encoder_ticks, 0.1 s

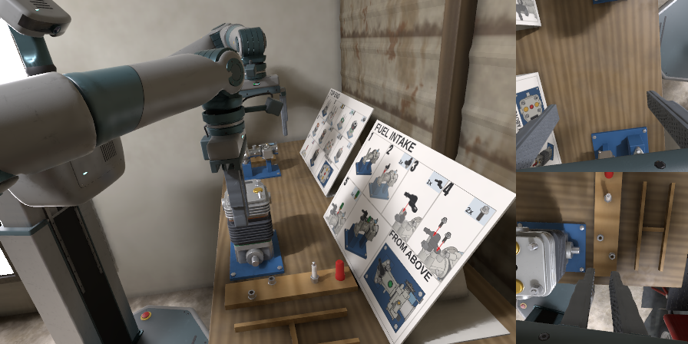R joints 104 43 -95 109 -79 91 58, 571 -209 191, 1 1 -100, 13 -99 -1, 22. L joints 115 41 -104 112 -72 85 -8, 546 197 223, 0 -1 -100, -97 -25 0, 126. Torso joints 683. Base. Camera 730 -701 493, -21 89 -39, 98 18 -13
3232,2532,970,3286,1150,3080,2710,22,3361,2517,862,3321,1233,3019,1956,126,683,0,0,2048

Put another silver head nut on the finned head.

3160,2566,975,3300,1084,3063,2282,22,3360,2516,862,3320,1233,3020,1955,126,683,0,0,2048
